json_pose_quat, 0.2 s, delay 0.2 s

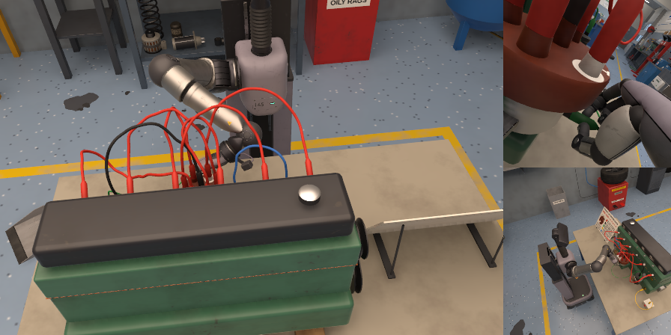R 500 -223 165, 33 -27 -90, -8 -96 26, 1, tips 12 28 90, 16 46 91, 5 38 52, -8 36 47. Base. Camera 1331 -142 1102, -69 5 -72, 11 99 -4
{"arm": {"position": [0.500, -0.223, 0.165], "rotation": [0.135, 0.976, -0.018, 0.173], "gripper": 0.001, "thumb": [0.012, 0.028, 0.090], "index": [0.016, 0.046, 0.091], "middle": [0.005, 0.038, 0.052], "ring": [-0.008, 0.036, 0.047]}, "base": [0.000, 0.000, 0.000]}

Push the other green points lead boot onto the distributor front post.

{"arm": {"position": [0.496, -0.223, 0.164], "rotation": [0.135, 0.976, -0.018, 0.171], "gripper": 0.000, "thumb": [0.015, 0.039, 0.085], "index": [0.018, 0.036, 0.085]}}
